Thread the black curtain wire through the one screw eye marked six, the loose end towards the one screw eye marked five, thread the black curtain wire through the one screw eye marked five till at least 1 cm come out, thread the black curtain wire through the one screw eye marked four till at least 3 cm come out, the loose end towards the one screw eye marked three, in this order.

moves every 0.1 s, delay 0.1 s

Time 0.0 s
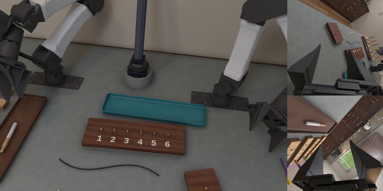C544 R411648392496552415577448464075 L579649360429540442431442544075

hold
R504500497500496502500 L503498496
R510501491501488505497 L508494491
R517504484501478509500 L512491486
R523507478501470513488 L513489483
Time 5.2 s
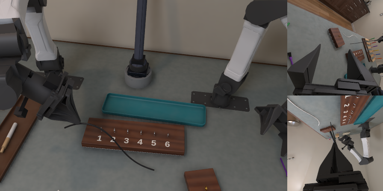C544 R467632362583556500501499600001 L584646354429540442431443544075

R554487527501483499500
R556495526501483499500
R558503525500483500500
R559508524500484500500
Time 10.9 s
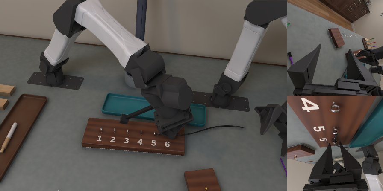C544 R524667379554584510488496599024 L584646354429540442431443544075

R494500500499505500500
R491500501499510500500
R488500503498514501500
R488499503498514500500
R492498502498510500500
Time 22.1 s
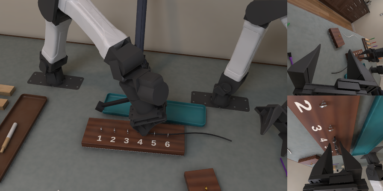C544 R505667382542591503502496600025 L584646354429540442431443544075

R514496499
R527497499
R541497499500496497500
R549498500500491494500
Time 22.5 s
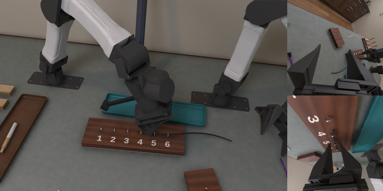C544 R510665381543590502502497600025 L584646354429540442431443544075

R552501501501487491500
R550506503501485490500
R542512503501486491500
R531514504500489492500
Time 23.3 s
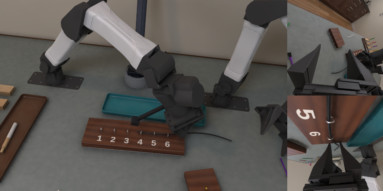C544 R533668382555583513480498598025 L584646354429540442431443544075

hold
R503505501
R502507501500499499476
R501508503
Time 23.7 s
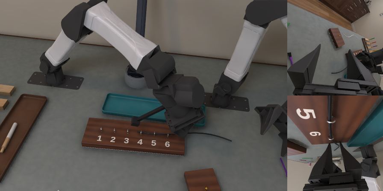C544 R533668381555582512481498598025 L584646354429540442431443544075

hold
hold
R498507501
R495504498
R492501497
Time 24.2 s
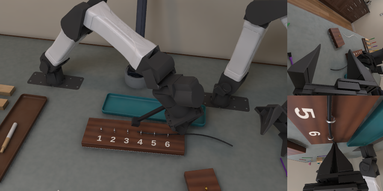C544 R533668381556582512480499598002 L584646354429540442431443544075

R487500496501501501500
R483500495501504501500
R480499495500506501500
R481499496500507501500
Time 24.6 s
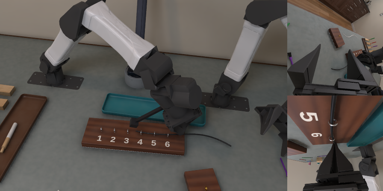C544 R531668381557581513481498598002 L584646354429540442431443544075

R484500497500507501500
R489500498500506501500
R493500498
hold
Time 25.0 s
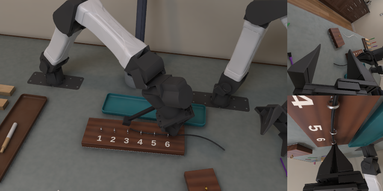C544 R526668380557581509488498599002 L584646354429540442431443544075

hold
R496499498500501501522
R497498498500500500500
R499497498500499499500
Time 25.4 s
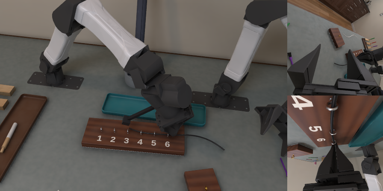C544 R526668380557582509488497599023 L584646354429540442431443544075

R502495499
R503494499
R502494498
R500494499
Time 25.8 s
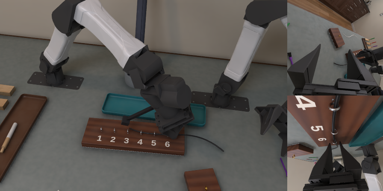C544 R526667379557581509487498599024 L584646354429540442431443544075

R490491501500501500500
R482483503500503501500
R470475505500505502500
R461471505500506502521
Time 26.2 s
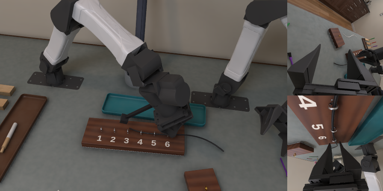C544 R524665380557582509489498599024 L584646354429540442431443544075

R454472506500507503500
R451476506500508504540
R450480506501508504500
R450483506501507504510
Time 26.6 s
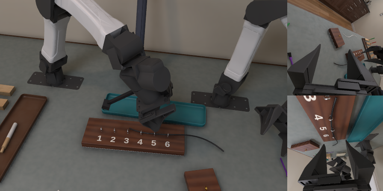C544 R510655381556583504496498600065 L584646354429540442431443544075

R457486505500506503500
R466488504500505502500
R479492503
R489496501500502501500
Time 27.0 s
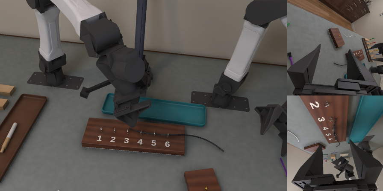C544 R496650382553585500503497600075 L584646354429540442431443544075

hold
hold
hold
R497499501
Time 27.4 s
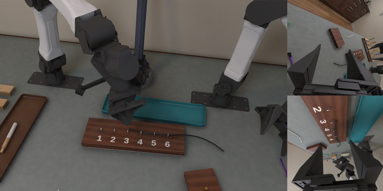C544 R494649382553585500505497600075 L584646354429540442431443544075

hold
hold
hold
hold
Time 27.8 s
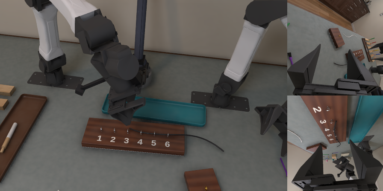C544 R494649382553585500505497600075 L584646354429540442431443544075

hold
hold
hold
hold
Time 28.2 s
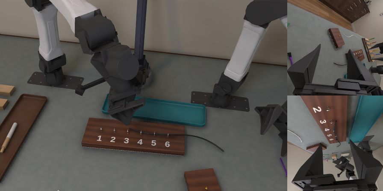C544 R494649382553585500505497600075 L584646354429540442431443544075

done
